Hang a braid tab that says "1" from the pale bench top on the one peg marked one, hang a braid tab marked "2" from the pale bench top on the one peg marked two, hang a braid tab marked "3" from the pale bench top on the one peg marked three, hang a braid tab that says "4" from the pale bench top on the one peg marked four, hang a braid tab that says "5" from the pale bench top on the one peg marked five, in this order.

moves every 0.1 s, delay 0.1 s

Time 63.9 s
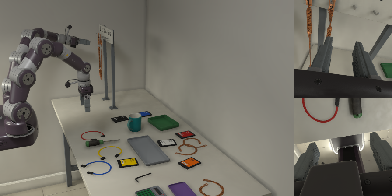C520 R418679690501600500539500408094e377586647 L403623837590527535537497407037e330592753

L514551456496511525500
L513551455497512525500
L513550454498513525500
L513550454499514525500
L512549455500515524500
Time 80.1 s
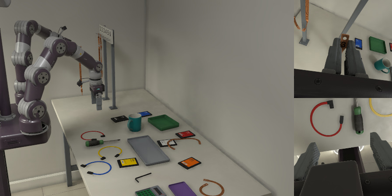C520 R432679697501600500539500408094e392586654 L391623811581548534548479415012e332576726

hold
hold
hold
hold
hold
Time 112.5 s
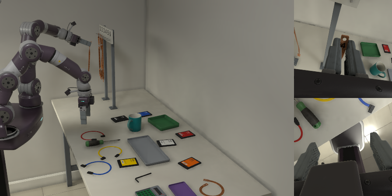C520 R425679651501600500499500400094e370586627 L403612807585540534541490409012e340577721

L458489538504488500500
L483490542505494500500
L518493537505502500500
L544496527506508499500
L549497519506509498500
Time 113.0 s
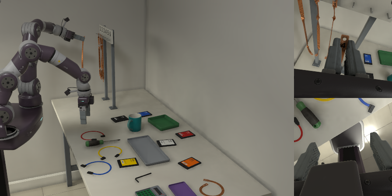C520 R425678651501600500499500400094e370586627 L398609825583538542546496412012e340579730

L541497513505508498500
L528497508
L517498505
L508498502
hold
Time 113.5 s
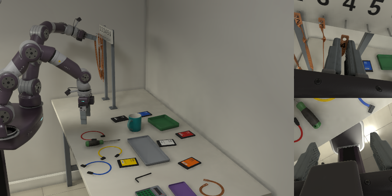C520 R425679651501600500499500400094e370586627 L415609831587535536538500408012e346585743

hold
hold
hold
hold
hold
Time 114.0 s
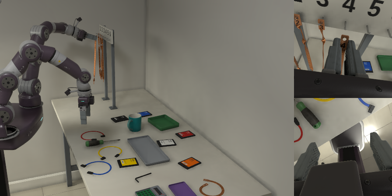C520 R425679651501600500499500400094e370586627 L416609831587534536538500408012e347585744

hold
hold
hold
hold
hold
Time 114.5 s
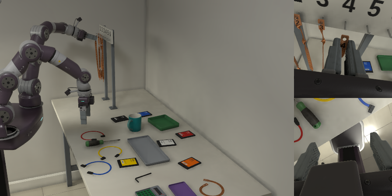C520 R425679651501600500499500400094e370586627 L416609831587534536538500408012e347585744

hold
hold
hold
hold
hold
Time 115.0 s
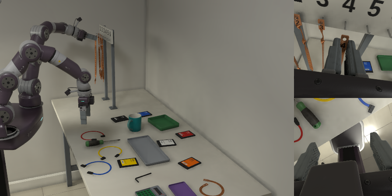C520 R425679651501600500499500400094e370586627 L416609831587534536538500408012e347585744

hold
hold
hold
hold
hold
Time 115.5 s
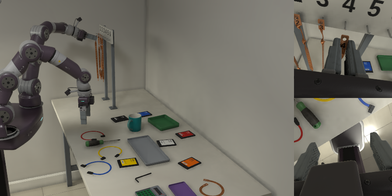C520 R425679651501600500499500400094e370586627 L416609831587534536538500408012e347585744

hold
hold
hold
hold
hold
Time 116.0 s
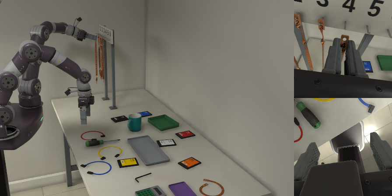C520 R425679651501600500499500400094e370586627 L416609831587534536538500408012e347585744

hold
hold
hold
hold
hold
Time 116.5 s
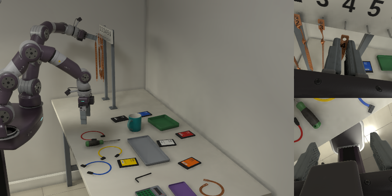C520 R425679651501600500499500400094e370586627 L416609831587534536538500408012e347585744

hold
hold
hold
hold
hold
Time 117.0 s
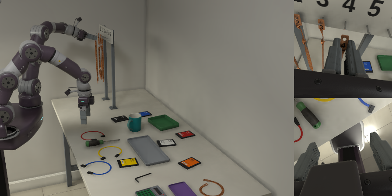C520 R425679651501600500499500400094e370586627 L416609831587534536538500408012e347585744

hold
hold
hold
hold
hold
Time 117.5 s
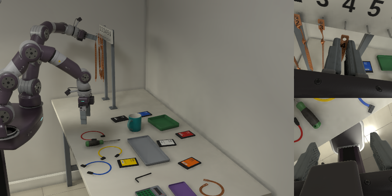C520 R425679651501600500499500400094e370586627 L416609831587534536538500408012e347585744

hold
hold
hold
hold
hold
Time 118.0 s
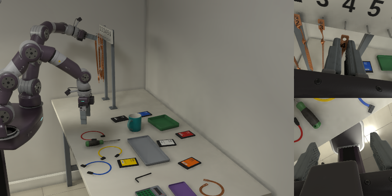C520 R425679651501600500499500400094e370586627 L416609831587534536538500408012e347585744

hold
hold
hold
hold
hold
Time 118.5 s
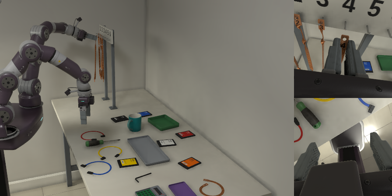C520 R425679651501600500499500400094e370586627 L416609831587534536538500408012e347585744

hold
hold
hold
hold
hold
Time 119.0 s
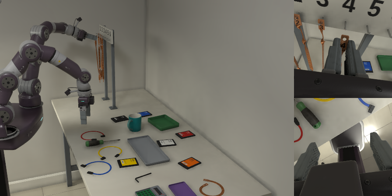C520 R425679651501600500499500400094e370586627 L416609831587534536538500408012e347585744

hold
hold
hold
hold
hold
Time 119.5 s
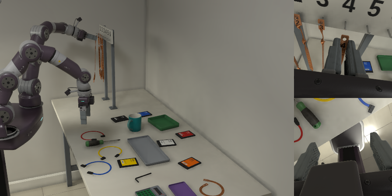C520 R425679651501600500499500400094e370586627 L416609831587534536538500408012e347585744

hold
hold
hold
hold
hold
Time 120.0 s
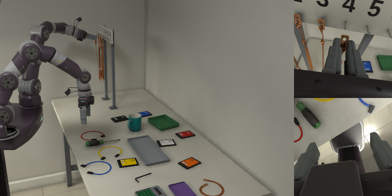C520 R425679651501600500499500400094e370586627 L416609831587534536538500408012e347585744

hold
hold
hold
hold
hold
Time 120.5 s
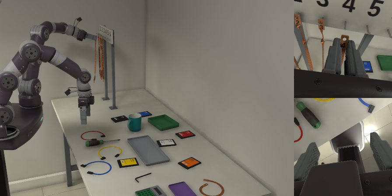C520 R425679651501600500499500400094e370586627 L416609831587534536538500408012e347585744

hold
hold
hold
hold
hold
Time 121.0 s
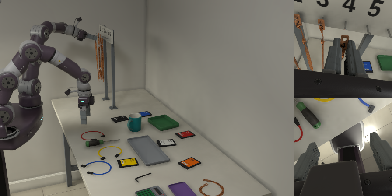C520 R425679651501600500499500400094e370586627 L416609831587534536538500408012e347585744

hold
hold
hold
hold
hold
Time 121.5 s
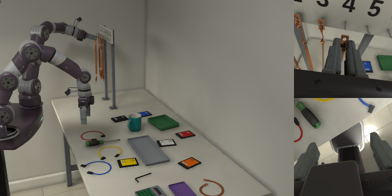C520 R425679651501600500499500400094e370586627 L416609831587534536538500408012e347585744

hold
hold
hold
hold
hold
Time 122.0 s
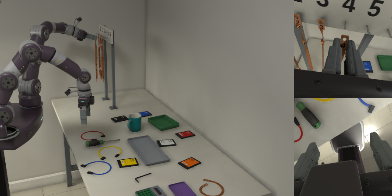C520 R425679651501600500499500400094e370586627 L416609831587534536538500408012e347585744

hold
hold
hold
hold
hold
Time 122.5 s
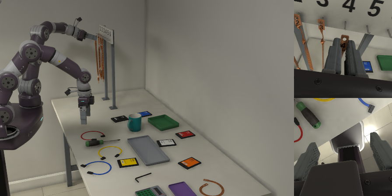C520 R425679651501600500499500400094e370586627 L416609831587534536538500408012e347585744

hold
hold
hold
hold
hold
